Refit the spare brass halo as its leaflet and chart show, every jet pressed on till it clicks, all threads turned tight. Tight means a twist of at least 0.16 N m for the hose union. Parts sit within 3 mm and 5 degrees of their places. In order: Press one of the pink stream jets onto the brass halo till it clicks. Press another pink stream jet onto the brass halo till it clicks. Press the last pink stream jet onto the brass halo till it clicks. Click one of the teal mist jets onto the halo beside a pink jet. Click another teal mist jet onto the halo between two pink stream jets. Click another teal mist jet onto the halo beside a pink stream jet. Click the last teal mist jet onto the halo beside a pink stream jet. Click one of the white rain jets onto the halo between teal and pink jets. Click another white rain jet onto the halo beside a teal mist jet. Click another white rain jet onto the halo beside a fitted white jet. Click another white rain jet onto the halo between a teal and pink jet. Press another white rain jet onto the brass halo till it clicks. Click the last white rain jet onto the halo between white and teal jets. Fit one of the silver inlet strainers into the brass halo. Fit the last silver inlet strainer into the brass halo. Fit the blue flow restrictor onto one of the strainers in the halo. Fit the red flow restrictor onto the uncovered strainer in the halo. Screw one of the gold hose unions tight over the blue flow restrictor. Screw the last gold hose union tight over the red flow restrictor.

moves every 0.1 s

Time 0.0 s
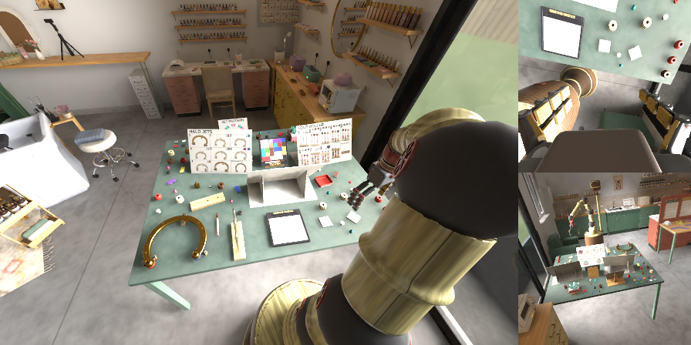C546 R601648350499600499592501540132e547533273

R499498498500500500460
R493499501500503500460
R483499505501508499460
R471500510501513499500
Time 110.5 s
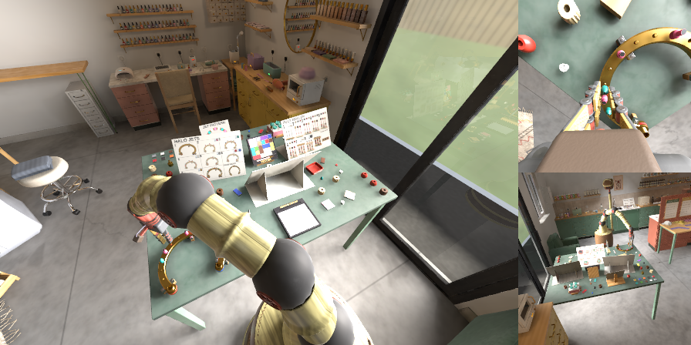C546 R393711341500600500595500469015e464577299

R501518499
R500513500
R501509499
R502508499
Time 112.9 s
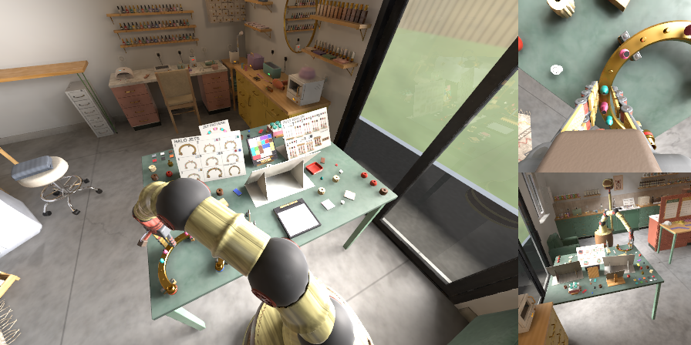C546 R393721341500600500595500469027e462582301

R501483499
R502473498500497500500
R505467496500492500500
R507465495500487500500
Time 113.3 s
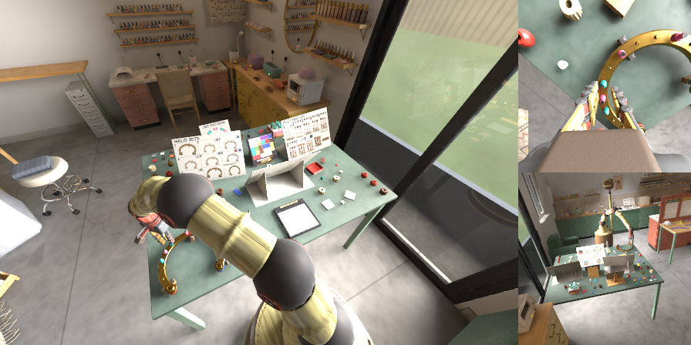C546 R393710340500600500597500476027e465576298

R508465494500485500500
R507470495500486500500
R506476496500488499500
R504483497500492499500
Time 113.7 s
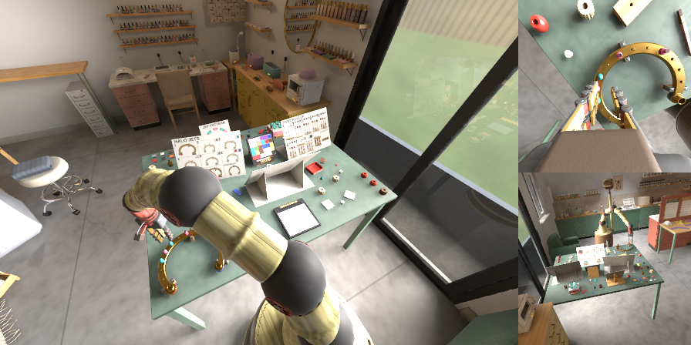C546 R395699339500600500600500495027e470568295

R502488498500495500500
R503494498
hold
R502498499
hold
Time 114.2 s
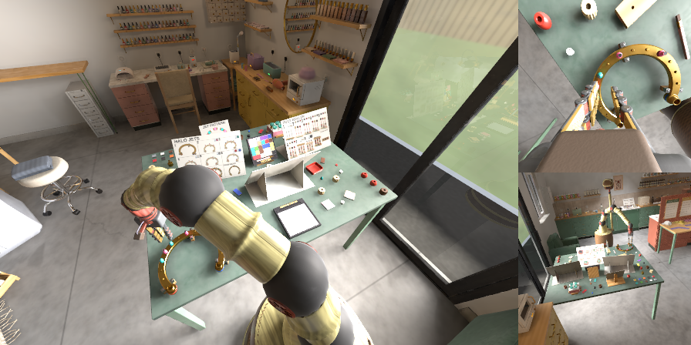C546 R396697338500600500600500498027e471567294

hold
B501497500
B504490501
B508479502
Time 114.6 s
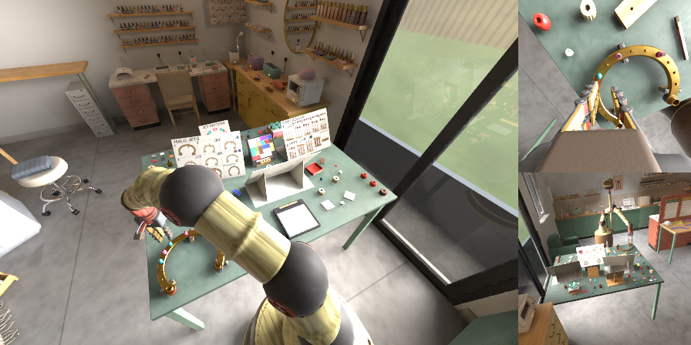C546 R396697339500600500600500498027e472566295

B513467502
R504497502 B517456502
B520449503
B522443504
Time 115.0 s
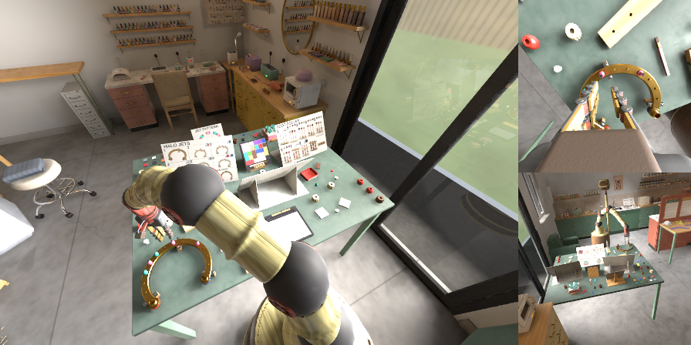C546 R397697339500600500600500498027e470566293

B524439504
B525437504
B524439504
B522442504
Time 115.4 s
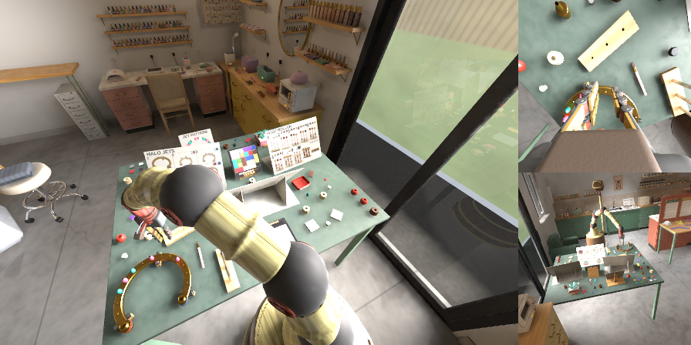C546 R396697338500600500600500498027e468567292

B520448504
B518455503
B514465502
B509475501
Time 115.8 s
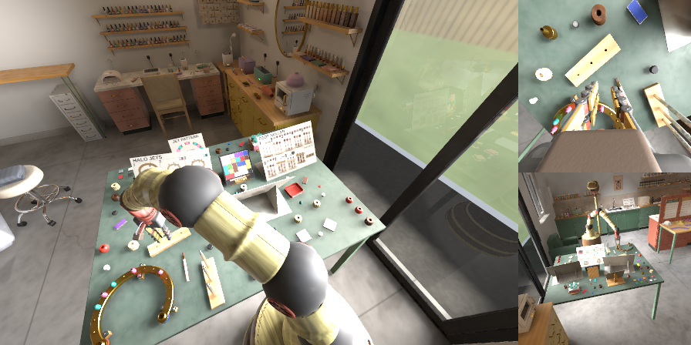C546 R395697337500600500600500498027e468567292

B505487501
hold
hold
hold
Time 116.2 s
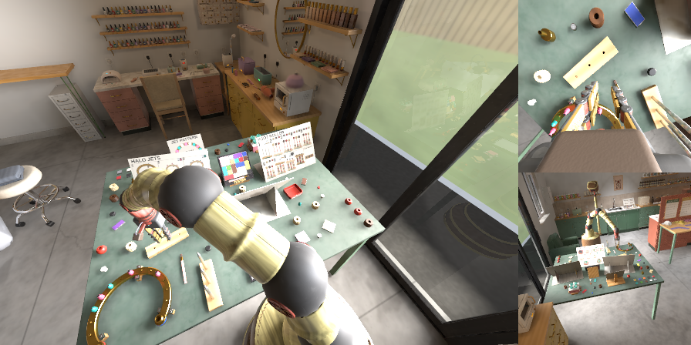C546 R395697338500600500600500498027e471567294

hold
hold
hold
hold
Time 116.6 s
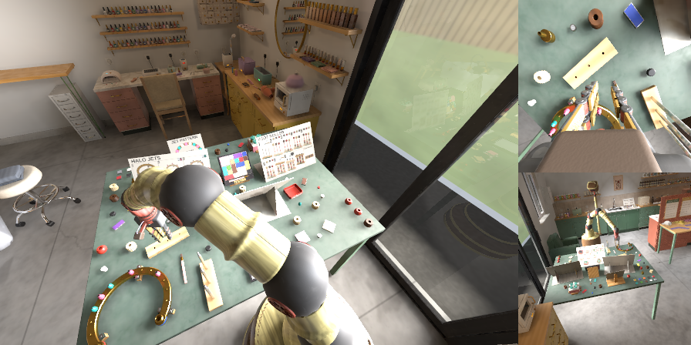C546 R396697338500600500600500498027e471566294

hold
R502484500
R504469503
R510457512500501500500
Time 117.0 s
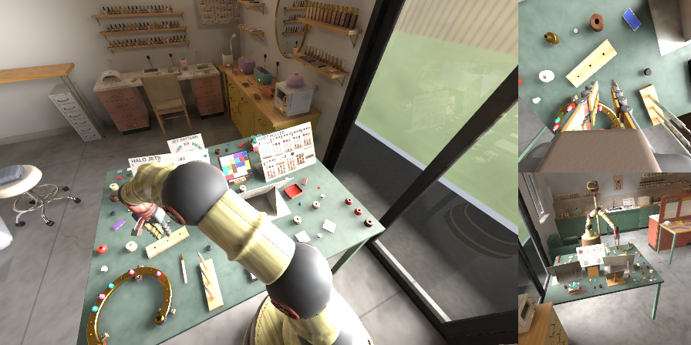C546 R397691339500600500600500498027e474564293

R519459522500502499500
R526469535500503500500
R532484542500504500500
R534494545500505500500
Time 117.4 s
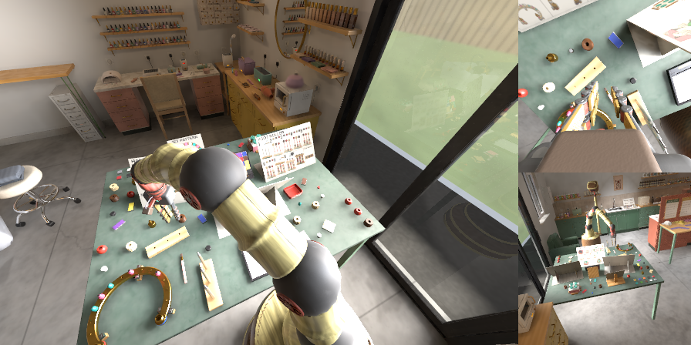C546 R407679354500600500600500493027e481559297

R534497546500505500500
R535498545500504499500
R535498545501504499500
R535498545501504500500
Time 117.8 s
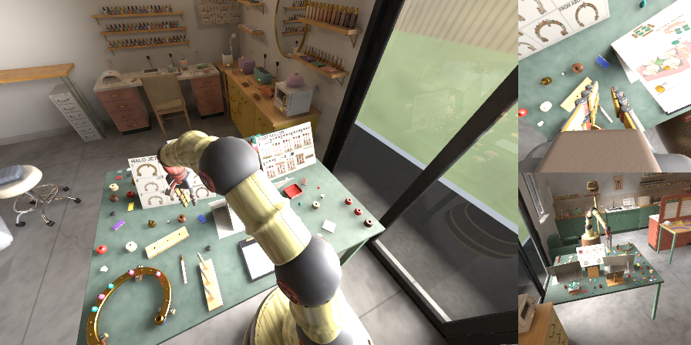C546 R421679373500600500599500487027e487560305

R535498545501504500500
R535498545501504499500
R535498546501505499500
R535499545500505500500
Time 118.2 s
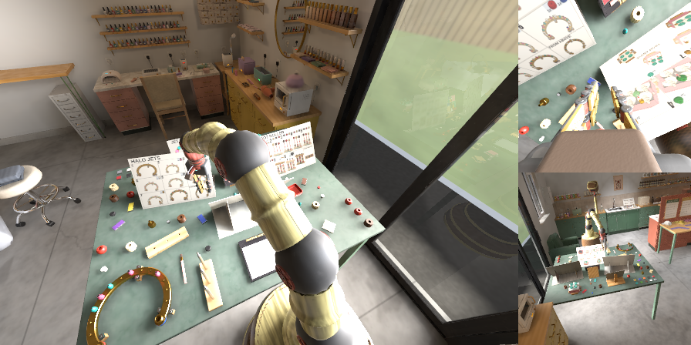C546 R434679390500600500598500481027e491563315

R535499545500504500500
R535498545501504500500
R535500545501504500500
R533507543501504500500
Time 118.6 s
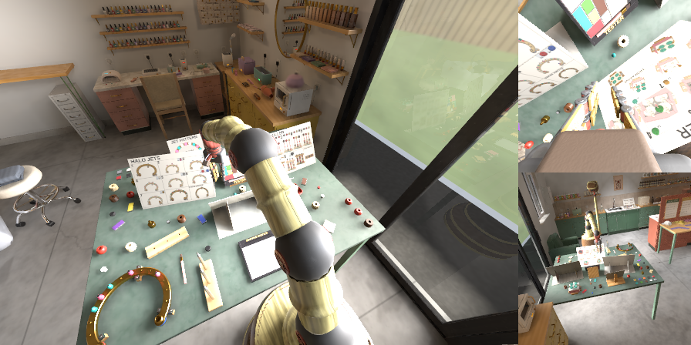C546 R450679412500600499597500475027e497568325

R531518540501504499500
R523534530501503499500
R515545519501502500500
R508553508
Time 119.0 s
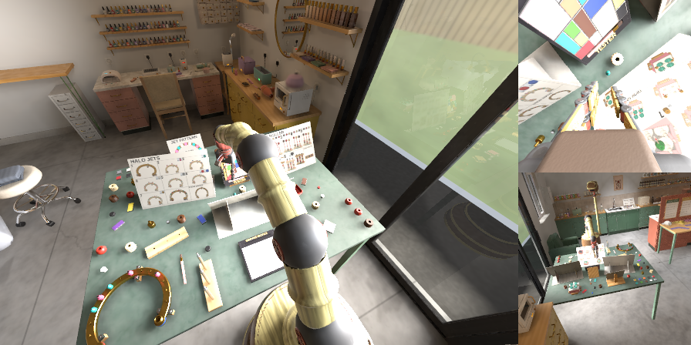C546 R458695423500600499596500471027e499579335

R503553501
R501549498
R500541498
R500529498
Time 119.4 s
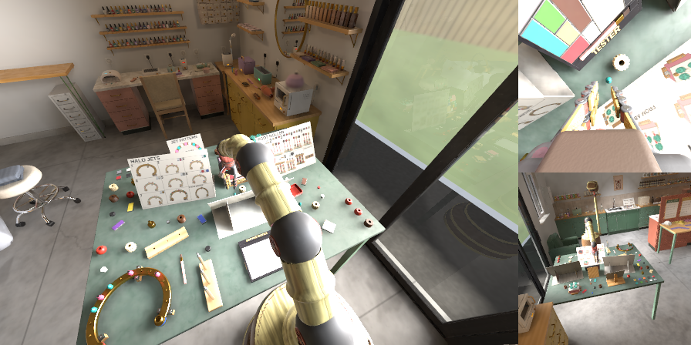C546 R458715423500600499596499471027e497590340

R501519498
R501510499
R501506499
hold
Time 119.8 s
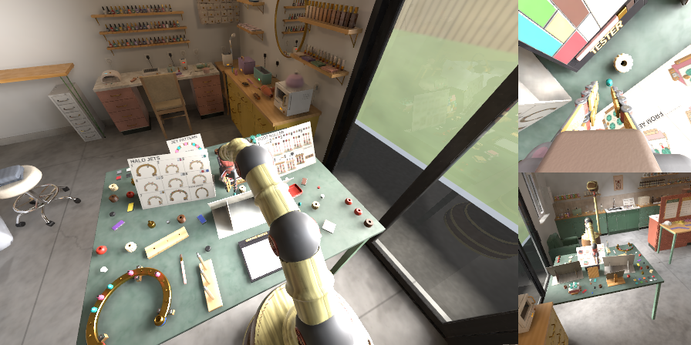C546 R458720423500600500596500471027e496593342

hold
hold
hold
R507506499
R511513498
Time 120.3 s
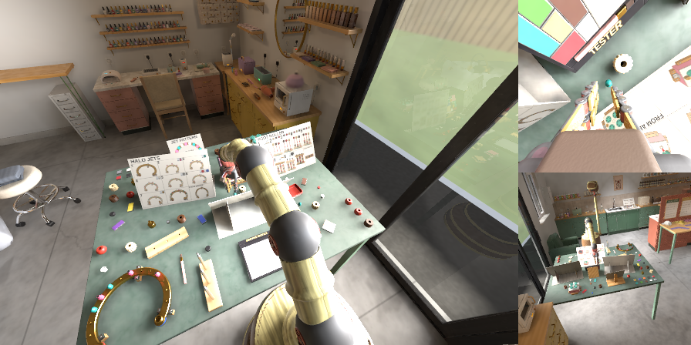C546 R460722423500600500596500471027e496593342

R510517498
R505516499
R502515499
R501513499
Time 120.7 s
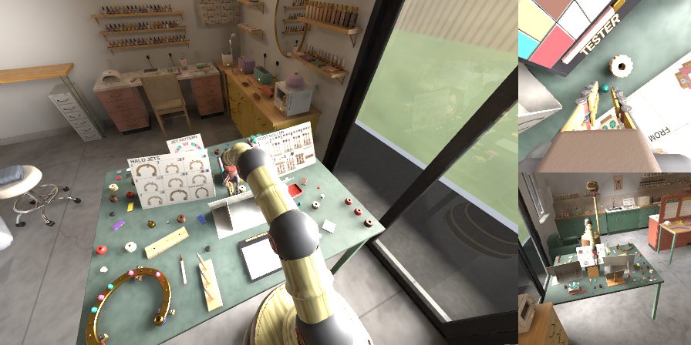C546 R461728423500600500596500471027e497597344

R501509499
R502506499
hold
hold
hold
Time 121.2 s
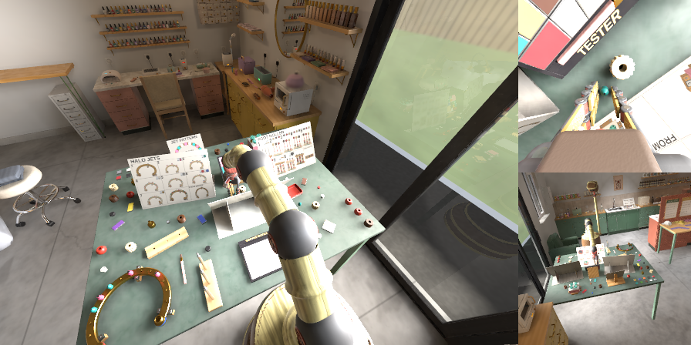C546 R461732423500600500596500471027e496600345

R501498499500500500473
hold
hold
hold
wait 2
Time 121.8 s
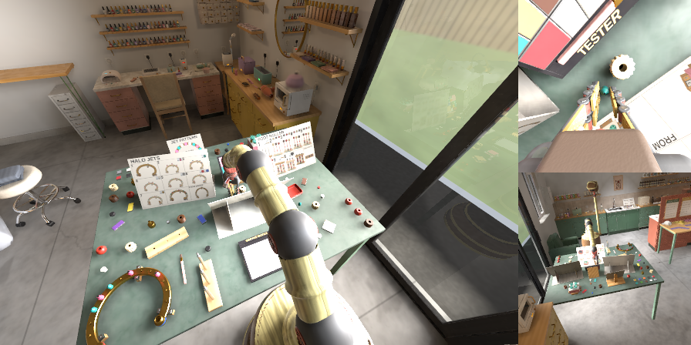C546 R461732423500600500596500471018e496600345

hold
hold
hold
hold
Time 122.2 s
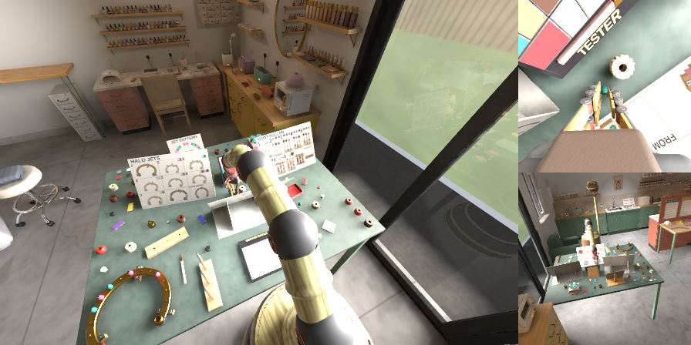C546 R461732423500600500596500471015e496600345

hold
hold
R501492499
R501480499
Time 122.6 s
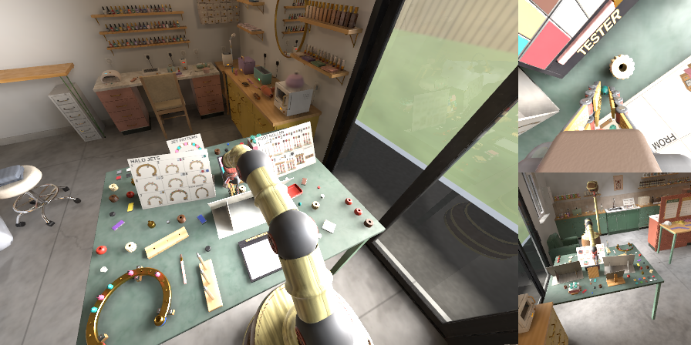C546 R461732423500600500596500471015e496599344

R501466500
R501457499
R501450499
R501445499
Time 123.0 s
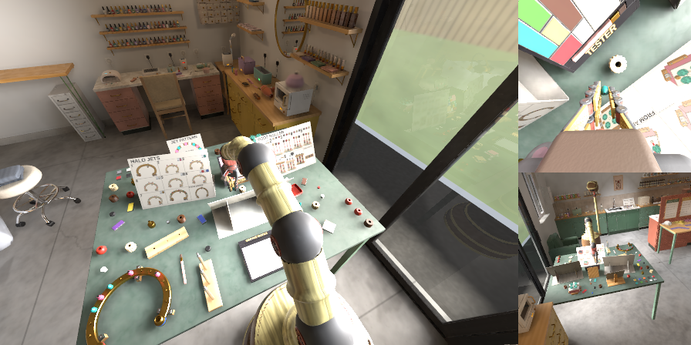C546 R461717423500600500596500471015e498589340

R501442499
R501441500
R501441499
R500441497
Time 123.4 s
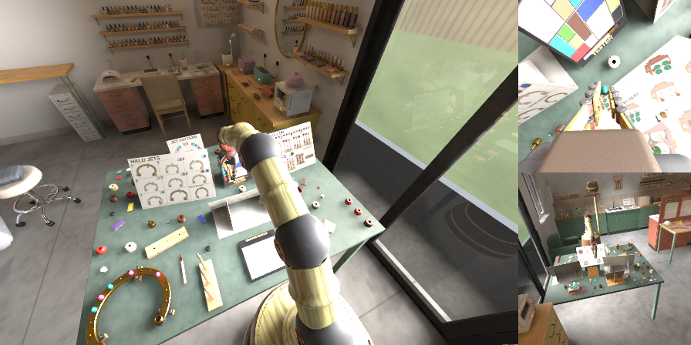C546 R461691423500600500596500471015e501577335

R498442492500499500500
R495444486500497500500
R490448478499495500500
R485455469499494500500
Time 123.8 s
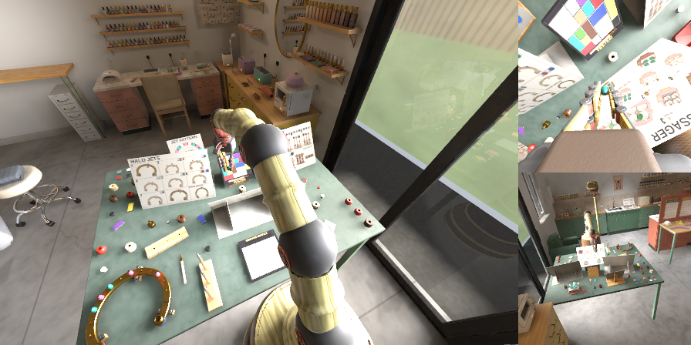C546 R459670419500600501596500473015e502566326

R480465461499493500500
R478474454499491500500
R476484450499490500500
R475492449499490500500
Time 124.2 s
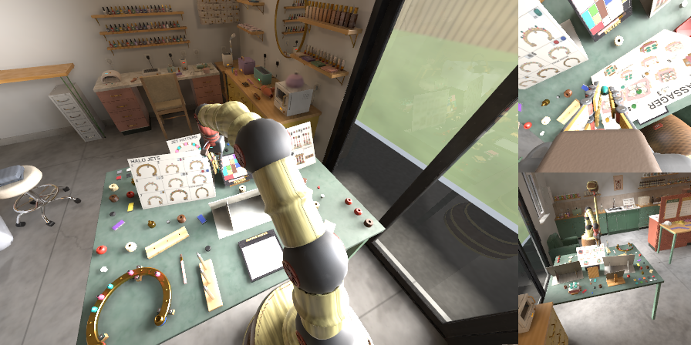C546 R449657400500600501599500486015e501555313

R475497449499490500500
R475498450500490500500
R475499449499490500500
R475498448499490500500
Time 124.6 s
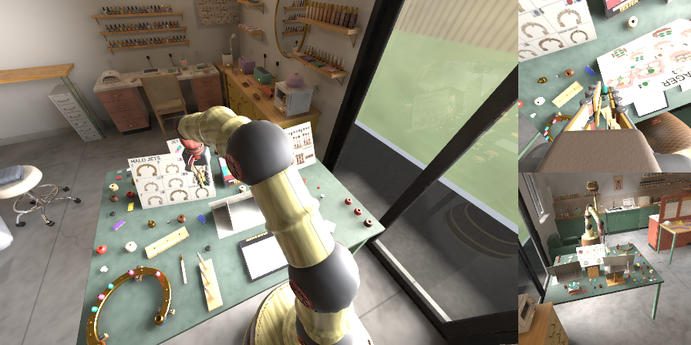C546 R438656379501600501600499501015e500550301

R475498448499490501500
R475499449499490501500
R475499449499490500500
R475498449499490500500
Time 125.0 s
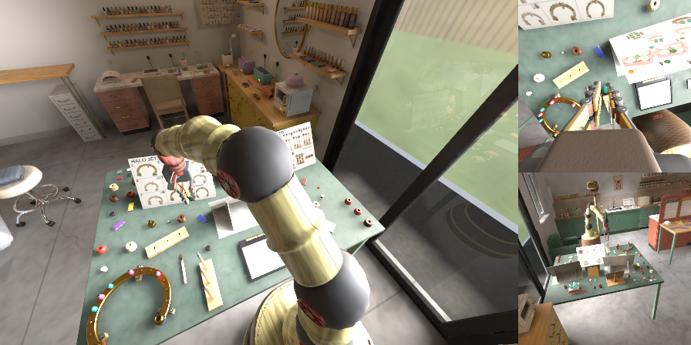C546 R426656358501600500599499516015e498546291

R474498449499490501500
R475498449499490501500
R475499449500490500500
R475498449500490500500
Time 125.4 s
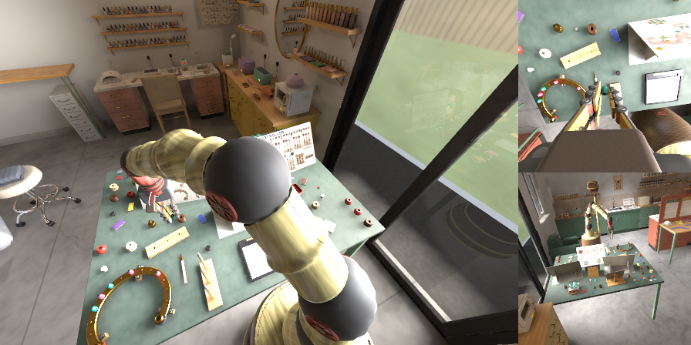C546 R415656337501600501595499530015e496544282

R475500449499490501500
R475502449499490501500
R476509451499490501500
R477518454499491500500
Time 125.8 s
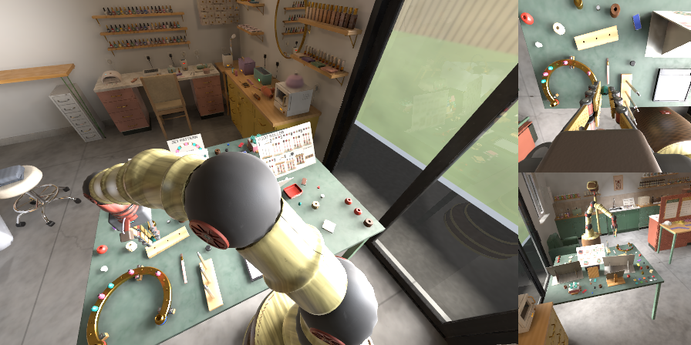C546 R404658316500600501590499544015e492545276

R481530461499492500500
R486541471499494501500
R493550482
R498554491499498501500
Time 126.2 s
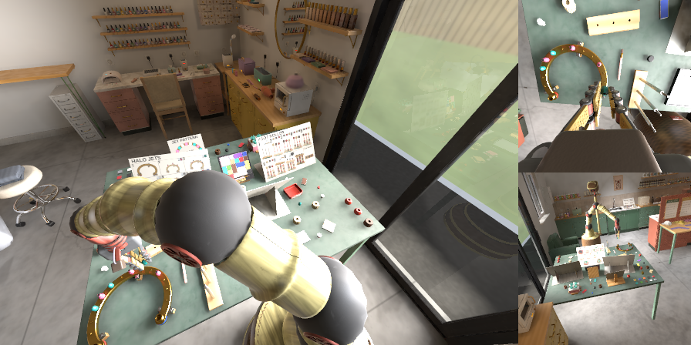C546 R398675303501600500586499551015e483550274

R500555497500499501500
R501556500
R502553500
R502546501
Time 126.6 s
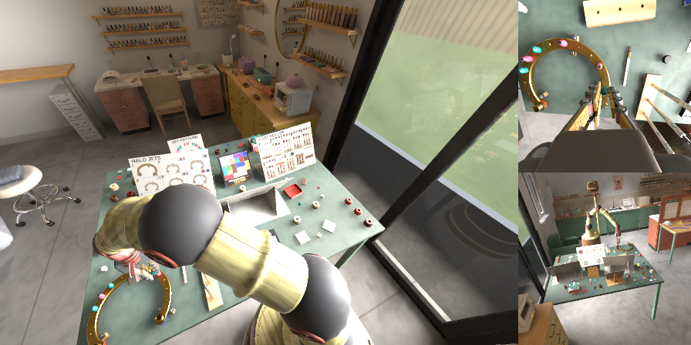C546 R397698302501600500585499552015e473560277

R502535501
R502524501
R502514500
R502507500
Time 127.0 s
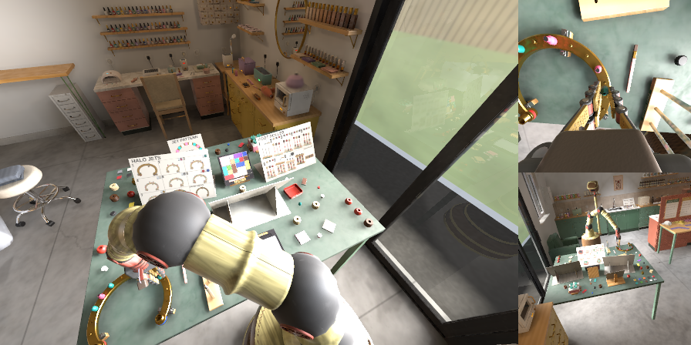C546 R398710302501600500585500552015e468566279

R502503500
hold
hold
hold
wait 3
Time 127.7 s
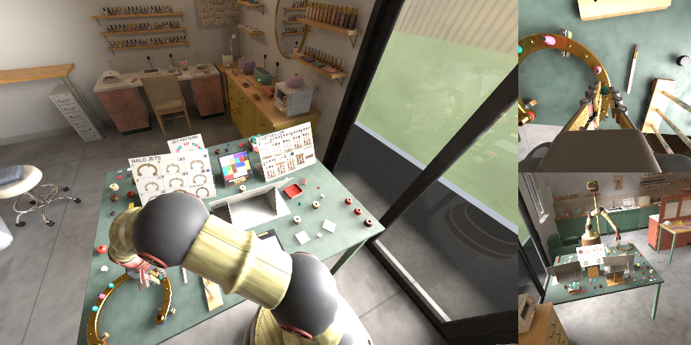C546 R398712302500600500585500552015e467566279

R501507499
R501516499
R502518499
R501511499
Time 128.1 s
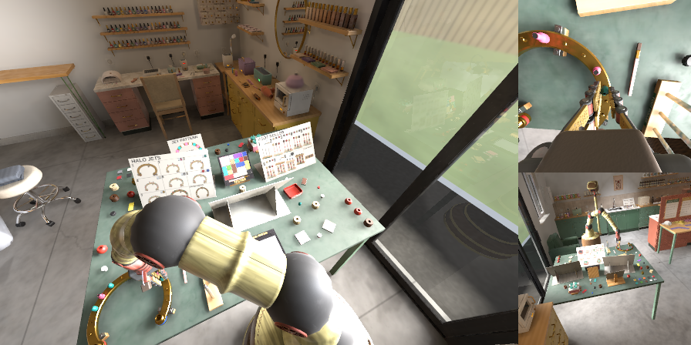C546 R398717302501600500585499552015e465570280

R502508499
R502507499
R501508500
R502510499
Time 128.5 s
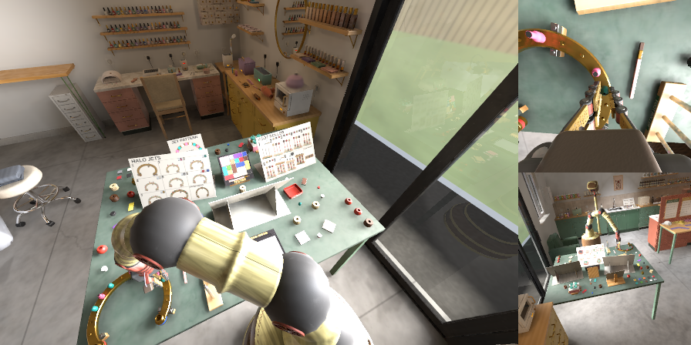C546 R397720302500600500585500552015e463571280

R501513499
R501515499
R502514499
hold
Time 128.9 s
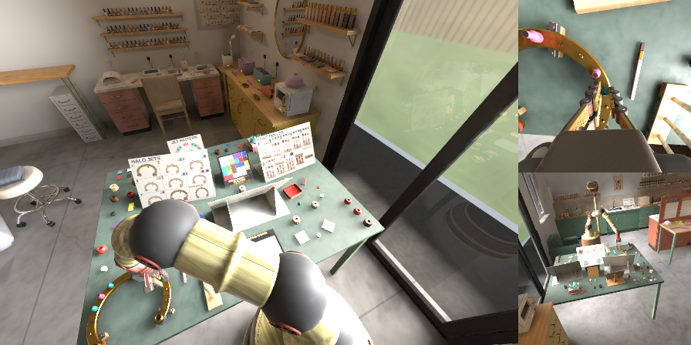C546 R396722303500600501585499552015e460573281

R502507498
R502502498
R502499498
R502496498
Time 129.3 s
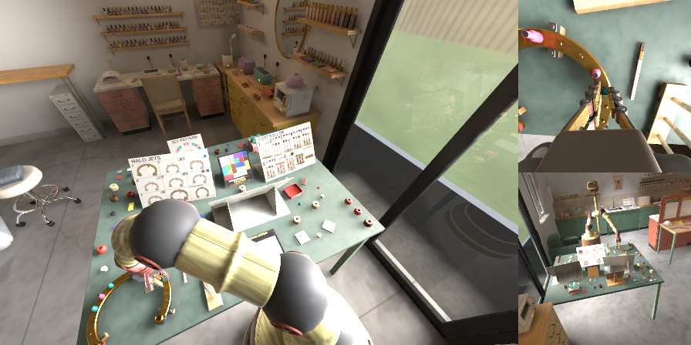C546 R397722302501600501585499552014e462573280

R502495498
hold
hold
R502495498499500500512
hold
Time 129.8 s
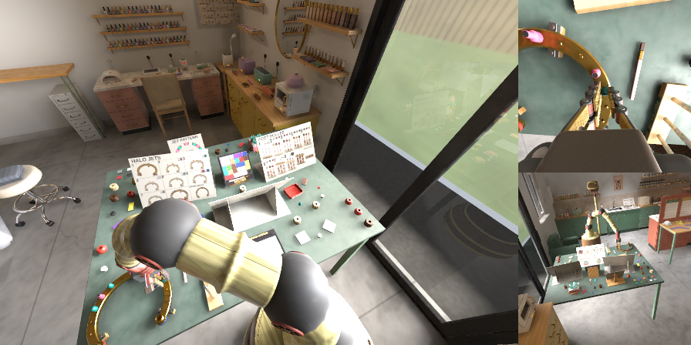C546 R398722302500600500585499552014e464572280

hold
hold
hold
hold
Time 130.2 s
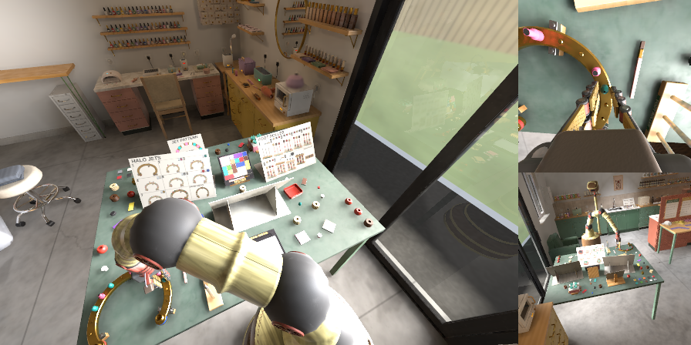C546 R398721302500600500585500552027e463572280

hold
hold
R501491500
R501479500
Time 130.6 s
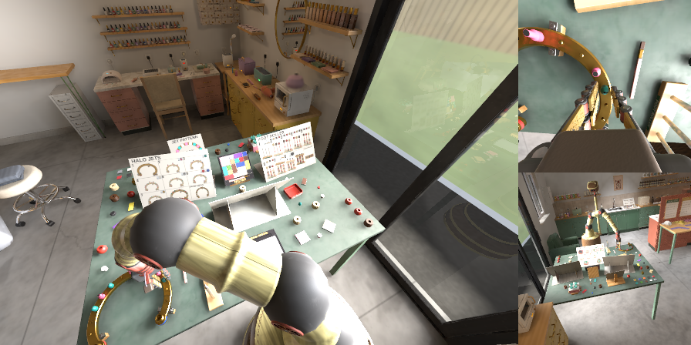C546 R398720302501600500585500552027e464571280

R501463500
R502452499
R502445499
R501442499
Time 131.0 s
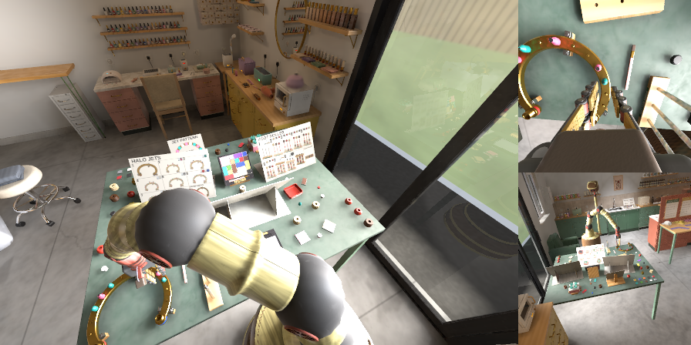C546 R398702302500600500585500552027e472561278

R500440500
R501441500
R502441500
R501441499
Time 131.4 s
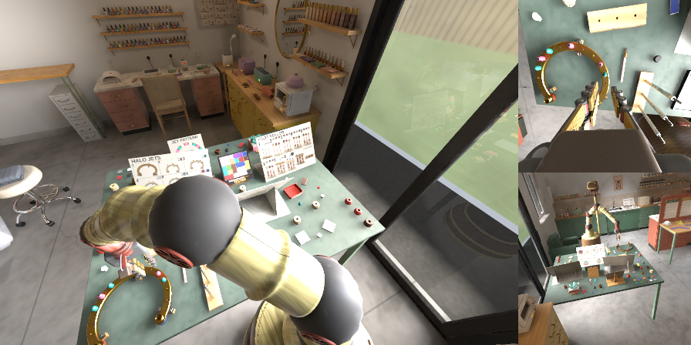C546 R397678302500600500585500552027e482551274

R504441501500501500500
R509442504
R519449511500503500500
R531460520500505499500
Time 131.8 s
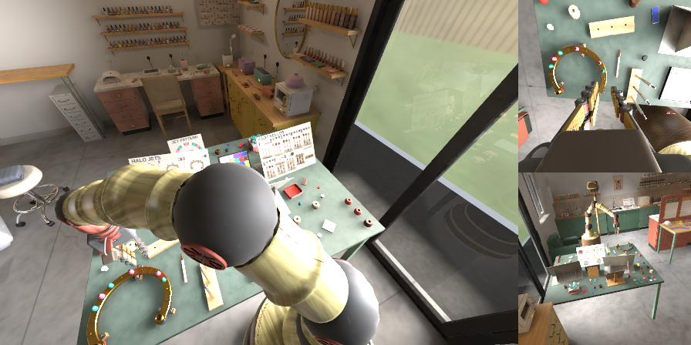C546 R400657304499600500586501551027e493543272

R542475526500507499500
R548488530500508499500
R550496531500508499500
R550499531500508499500
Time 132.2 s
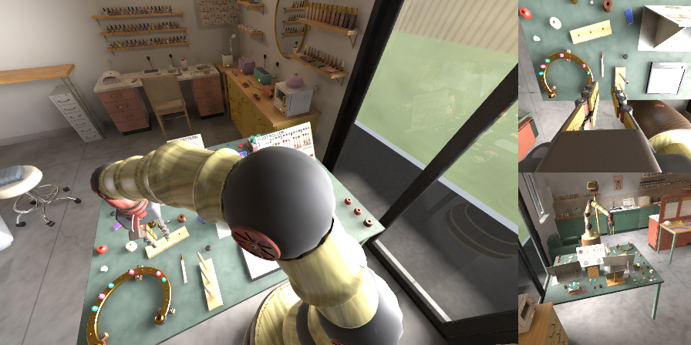C546 R419648316499600500591501541027e505538272

R550499531500508499500
R550499531501508499500
R550499532501508499500
R550499532501508499500
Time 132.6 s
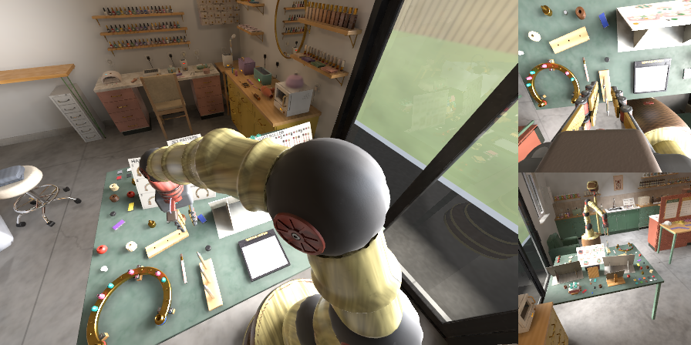C546 R439648329499600499595501530027e516536271

R551499532501508499500
R551500531501508499500
R550500531501508499500
R550499532500508499500
